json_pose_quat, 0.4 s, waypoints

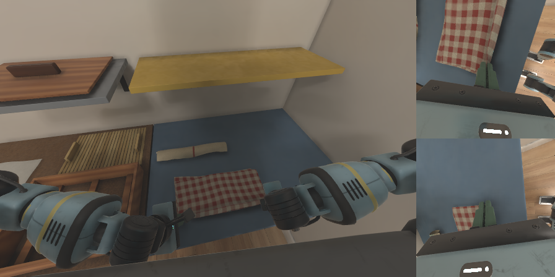R 347 -250 29, 39 -30 -87, -92 -10 -37, 2. L 318 63 27, 38 -31 -87, -92 -10 -37, 2. Base. Head -6 47. Camera 176 -8 549, 68 -7 -73, -10 -100 0
{"right": {"position": [0.347, -0.250, 0.029], "rotation": [0.026, -0.699, 0.669, -0.252], "gripper": 0.002}, "left": {"position": [0.318, 0.063, 0.027], "rotation": [0.022, -0.696, 0.672, -0.254], "gripper": 0.002}, "base": [0.000, 0.000, 0.000], "head": [-0.099, 0.819]}

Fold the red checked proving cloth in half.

{"right": {"position": [0.337, -0.234, 0.028], "rotation": [0.012, -0.705, 0.669, -0.238], "gripper": 0.000}, "left": {"position": [0.308, 0.080, 0.026], "rotation": [0.009, -0.700, 0.672, -0.240], "gripper": 0.000}}
